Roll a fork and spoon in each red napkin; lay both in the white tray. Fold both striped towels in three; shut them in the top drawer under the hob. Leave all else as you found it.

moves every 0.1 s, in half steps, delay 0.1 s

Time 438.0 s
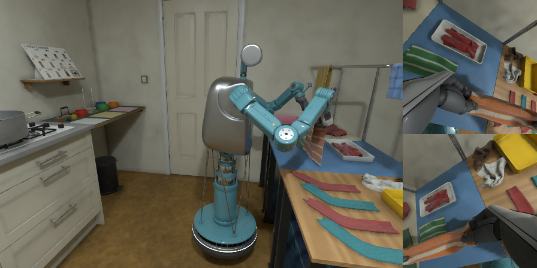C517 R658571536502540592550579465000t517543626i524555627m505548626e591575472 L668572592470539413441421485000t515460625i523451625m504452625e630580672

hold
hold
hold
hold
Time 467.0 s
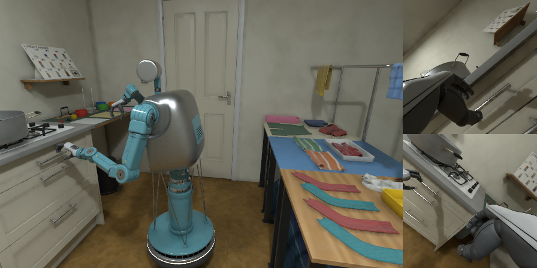C517 R356585623491600499403491521040t515519624i521574625m504575625e400575681 L295625553418554519553584492040t515480624i521426625m504426625e408631502

L488500503495496508500e499502520
Le499500508
R500500500500500500500 L500500498500500500500
hold
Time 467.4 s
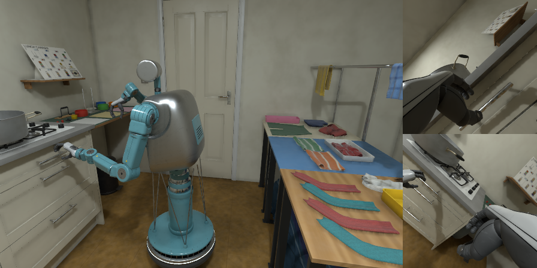C517 R356583622492600502402492519040t515519624i521574625m504575625e398570680 L293625553415550516549587491040t515480624i521426625m504426625e408631507

hold
hold
L494504502
L484508503e487496509
L476514506e477492508
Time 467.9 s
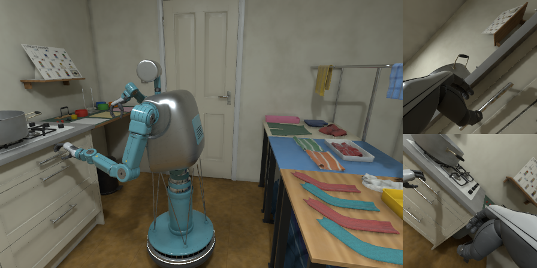C517 R356583622492600502402491519040t515519624i521574625m504575625e398570680 L292625553415550517549586491040t515480624i521426625m504426625e408631507

L469518508e472490506
L465518508e466488504
L465518508e462484499
L466518506e460482495
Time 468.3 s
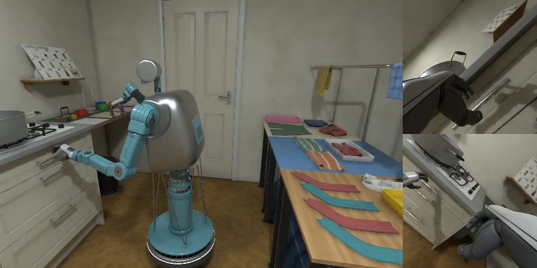C517 R356583622492600502402492519040t515519624i521574625m504575625e398570680 L286629555415550517549586491040t515480624i521426625m504426625e402629508

L466518506e458478493
L472514504e464480494
L480510503e474484496
L490506501e486492499
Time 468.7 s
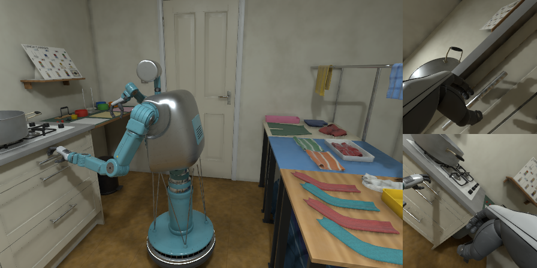C517 R356583622492600502402491519040t515519624i521574625m504575625e398570680 L279632556415550516549587491040t515480624i521426625m504426625e393625507

Le494498500
hold
hold
hold
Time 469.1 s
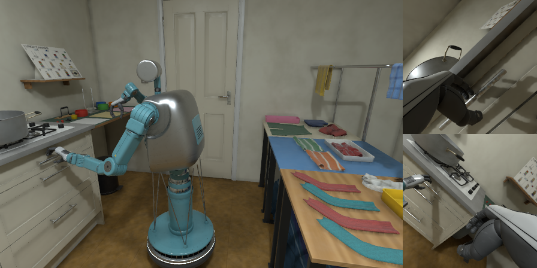C517 R356583622492600502402492519040t515519624i521574625m504575625e398570680 L278633556415550517549586491040t515480624i521426625m504426625e392624507

hold
hold
L502502502
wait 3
Lt500495500i500505500m500504500
hold
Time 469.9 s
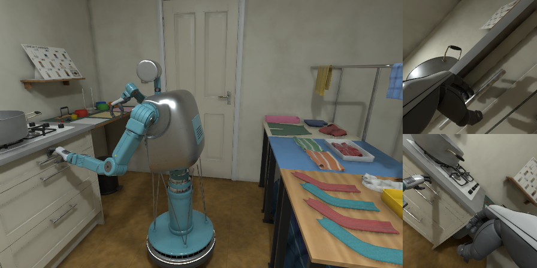C517 R356583622492600502402492519040t515519624i521574625m504575625e398570680 L278633556415550517549586491040t515480624i521426625m504426625e392624507

Lt500495500i500505500m500504500
Lt500496500i500505500m500504500
Lt500496500i500505500m500504500
Li500505500m500504500
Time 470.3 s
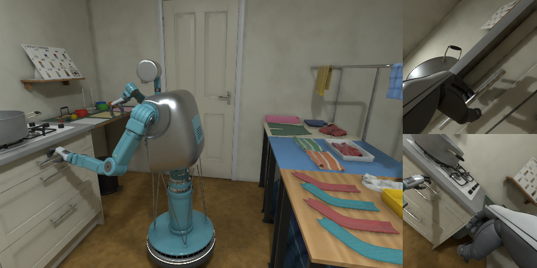C517 R356583622492600502402492519040t515519624i521574625m504575625e398570680 L278633556415550517549586491028t515474624i521432625m504431625e392624507

Lt500496500i500505500m500504500
Lt500496500i500505500m500504500
Lt500496500i500505500m500504500
Lt500496500i500506500m500504500
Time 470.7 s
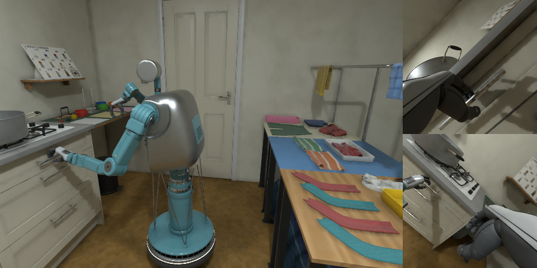C517 R356583622492600502402492519040t515519624i521574625m504575625e398570680 L278633556415550517549586491018t516470624i521438626m504436625e392624507

Lt499496500i500506500m500504500
Lt499496500i500506500m500504500
Lt500496500i500506500m500504500
Lt500496500i500501499m500504500
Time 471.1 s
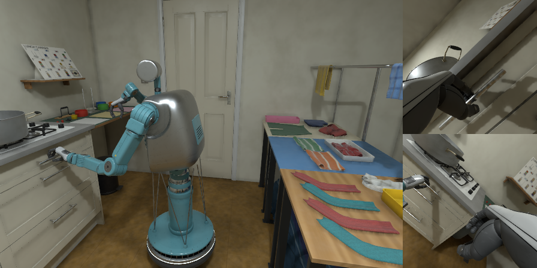C517 R356583622492600502402492519040t515519624i521574625m504575625e398570680 L278633556415550517549586491008t515466624i521444626m504441625e392624507

Lt500496500m500504500
Lt500496500m500505500
L500500500t500495500m500505500
Lt500495500m500505500
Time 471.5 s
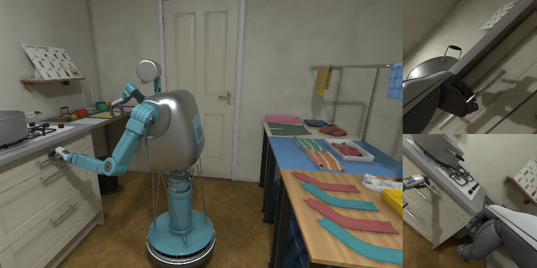C517 R356583622492600502402492519040t515519624i521574625m504575625e398570680 L278633556415550517549586491001t515461624i521444625m504445625e392624507

Lt500494498i499504499m500501499
Lt502482492i499513495m501505497
Lt504470484i498520490m501509494
Lt504469482i498522489m501510494
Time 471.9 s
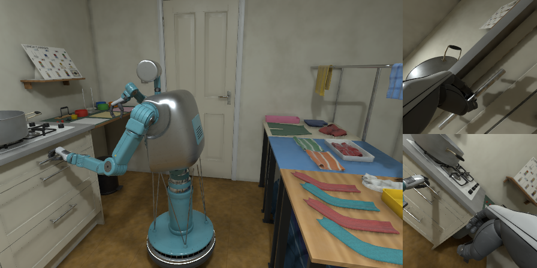C517 R356583622492600502402492519040t515519624i521574625m504575625e398570680 L278633556415550517550586491000t515457624i521445625m504448625e392624507

Lt504470483m501510494
L504494500t504472484m501508496
Li497521490m500508496
hold
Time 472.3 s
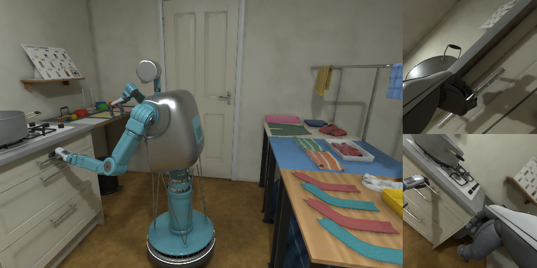C517 R356583622492600502402492519040t515519624i521574625m504575625e398570680 L278634556415551517550586491000t516455622i522447624m506450623e391624507

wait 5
Li499522489
hold
hold
L508494497
L514496497
L522498496
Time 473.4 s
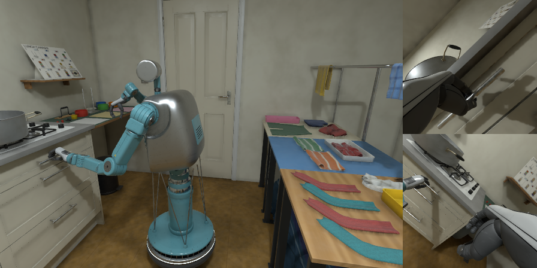C517 R356583622492600502402492519040t515519624i521574625m504575625e398570680 L278634556415551517550586490000t515455622i520446625m504450624e392624507

L530500494
L537500493
L539498491
L537498493
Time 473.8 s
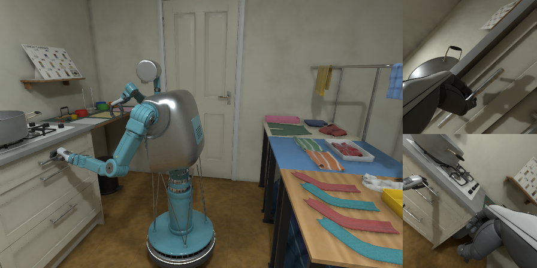C517 R356583622492600502402492519040t515519624i521574625m504575625e398570680 L281634556415551517550586491000t515454622i520446625m504449624e395626506

L531498492
L528498494
L526498494
L524498494
